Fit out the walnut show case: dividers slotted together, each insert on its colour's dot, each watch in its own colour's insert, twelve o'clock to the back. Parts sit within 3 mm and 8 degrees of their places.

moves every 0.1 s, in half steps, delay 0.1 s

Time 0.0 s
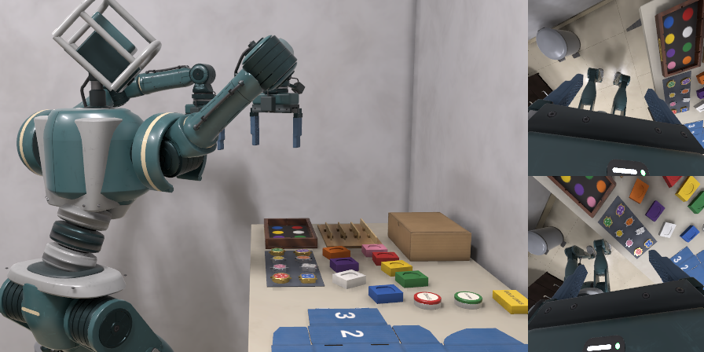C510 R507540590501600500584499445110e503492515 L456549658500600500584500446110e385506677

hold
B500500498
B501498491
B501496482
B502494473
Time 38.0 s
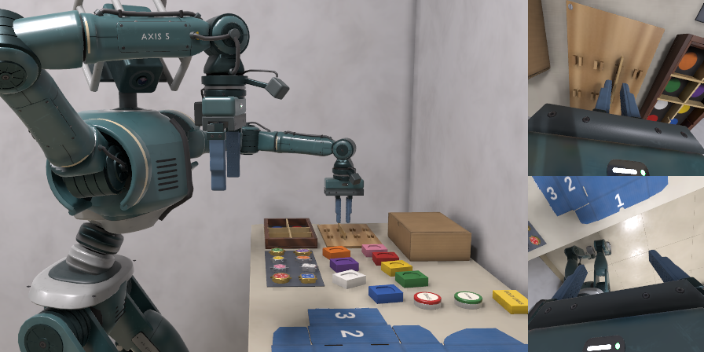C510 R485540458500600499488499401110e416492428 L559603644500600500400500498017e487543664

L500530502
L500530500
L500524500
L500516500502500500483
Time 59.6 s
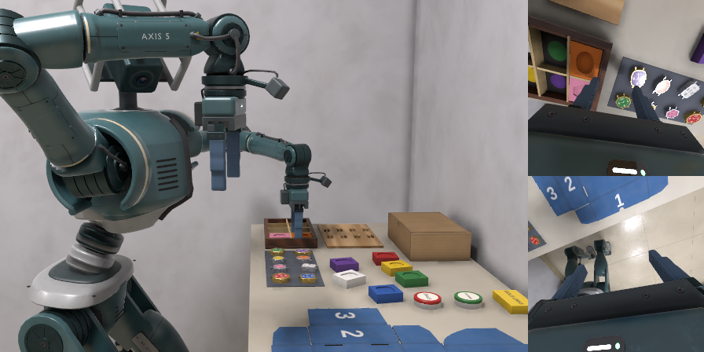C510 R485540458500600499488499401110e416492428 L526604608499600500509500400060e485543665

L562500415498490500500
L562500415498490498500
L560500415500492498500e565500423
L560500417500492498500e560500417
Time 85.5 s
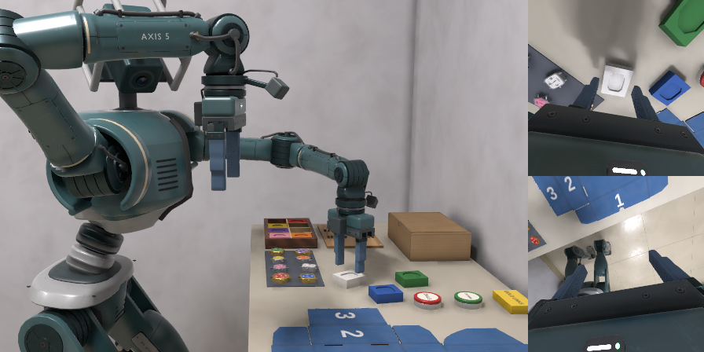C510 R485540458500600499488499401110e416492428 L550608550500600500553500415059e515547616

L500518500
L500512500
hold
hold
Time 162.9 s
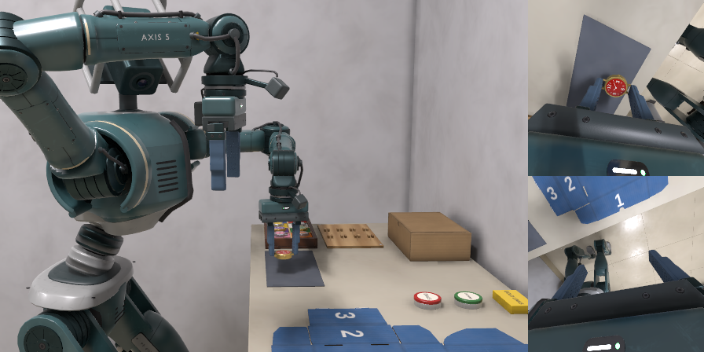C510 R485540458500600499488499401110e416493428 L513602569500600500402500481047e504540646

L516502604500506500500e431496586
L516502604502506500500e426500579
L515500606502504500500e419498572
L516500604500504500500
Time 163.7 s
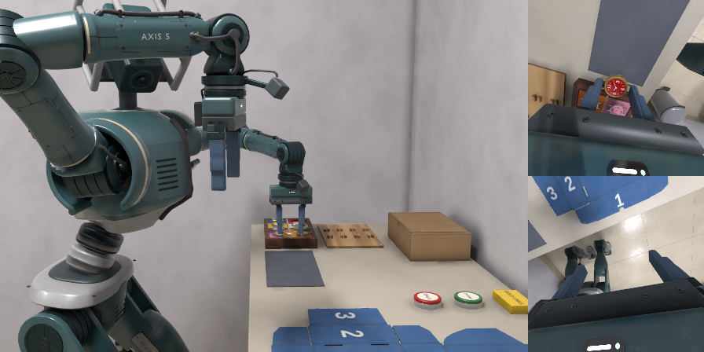C510 R485540458500600499488499401110e416492428 L519602613499600499401499489047e474540672

L517500604500506498500
L516498604500506500500
L516498604502506500500
L516500604502506500500
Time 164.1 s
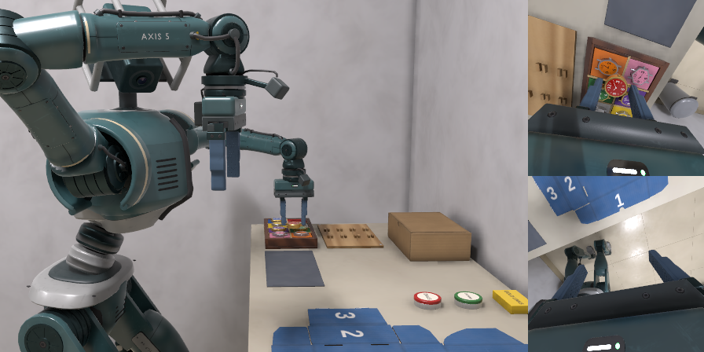C510 R485540458500600499488499401110e416492428 L522602636500600499400500493047e460540678

L516500602500506500500
L516502600500504500500
L515504594502504498500
L511510571502504498500
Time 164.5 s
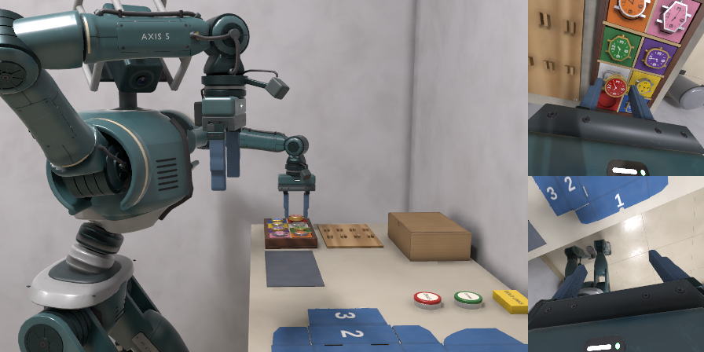C510 R485540458500600499488499401110e416492428 L526602661499600499400499497047e453540679

L507516544
L503512519500502500500
L501504504
hold
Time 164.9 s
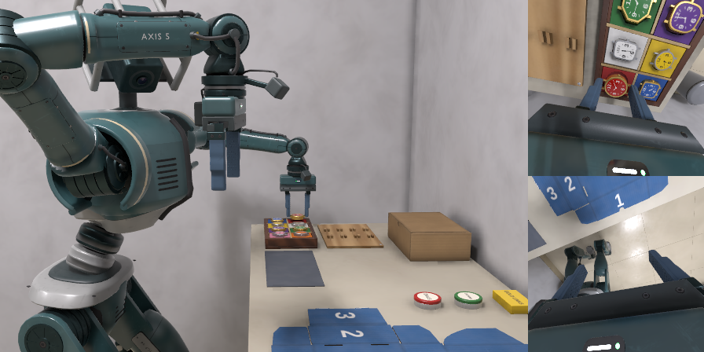C510 R485540458500600499488499401110e416492428 L527605670500600500400500499047e453540679

hold
hold
L500508498
L498514498
L498516498500498500500
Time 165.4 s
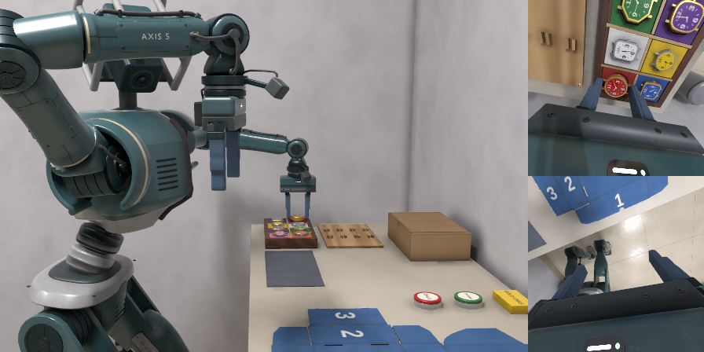C510 R485540457500600499488499401110e416492428 L527606670500600500400500499047e454540679

L498512500
hold
hold
L500504500500500500510
L500504500500500500506
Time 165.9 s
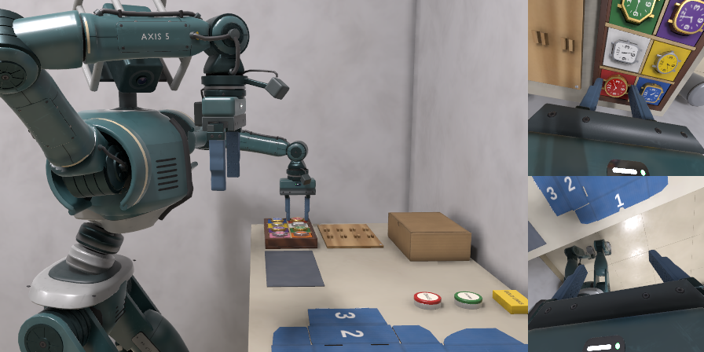C510 R485540457500600499488499401110e416492428 L527608669500600500400500498047e454540679

hold
hold
L500488500500500500540
L500470500500500500540
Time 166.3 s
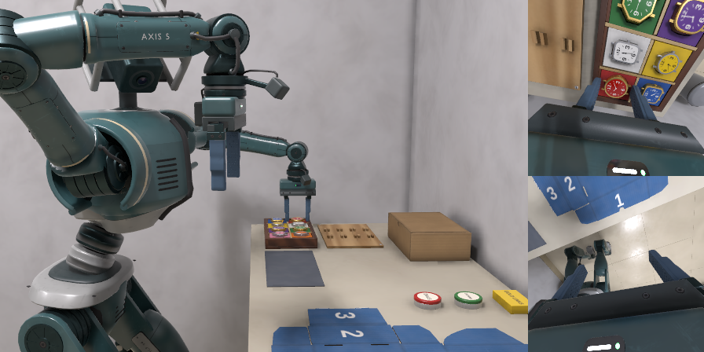C510 R485540457500600499488499401110e416492428 L527608669500600500400500498053e454540679

L498448498500500500540
L497428493500500500540
L494426475500500500537
L486438449
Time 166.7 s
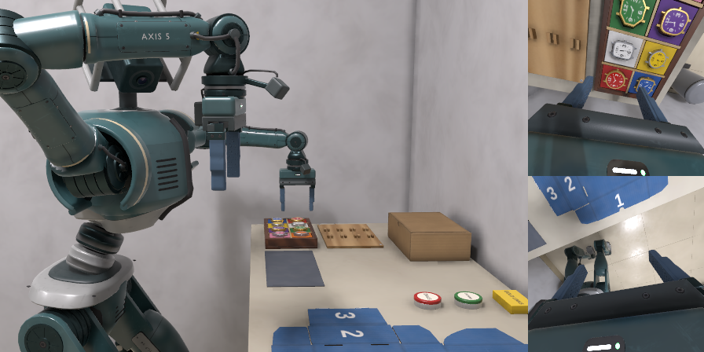C510 R485540458500600499488499401110e416492428 L526595668500600500400500498087e452539679

L479458430
L476482421
L481496430
L485502445
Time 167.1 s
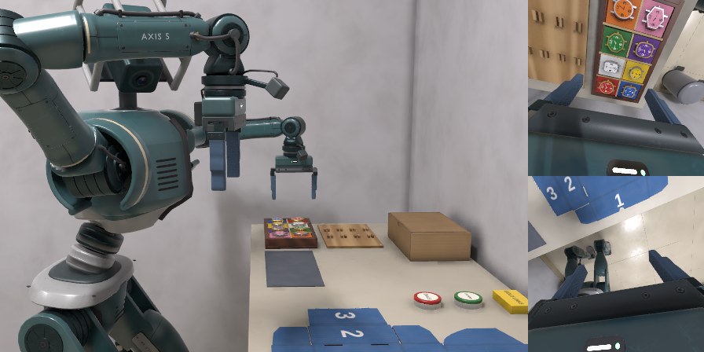C510 R485540457500600499488499401110e416492428 L522588653500600500400500498110e453539679

L490502464
hold
hold
hold
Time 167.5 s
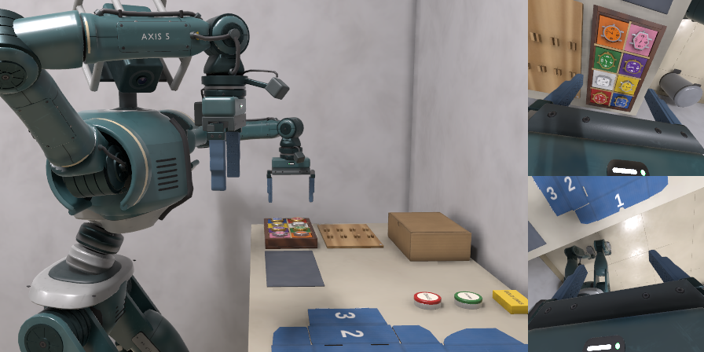C510 R485540457500600499488499401110e416492428 L520588647500600500400500498110e453539679

L500500500
hold
hold
hold
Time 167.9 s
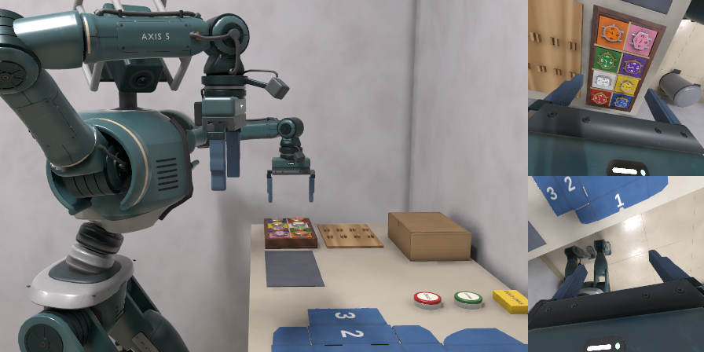C510 R485540457500600499488499401110e416492428 L520588647500600500400500498110e453539679

hold
hold
hold
hold
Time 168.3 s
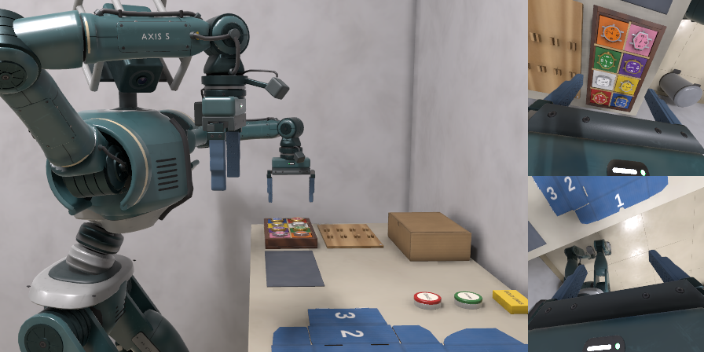C510 R485540457500600499488499401110e416492428 L520588647500600500400500498110e453539679

done
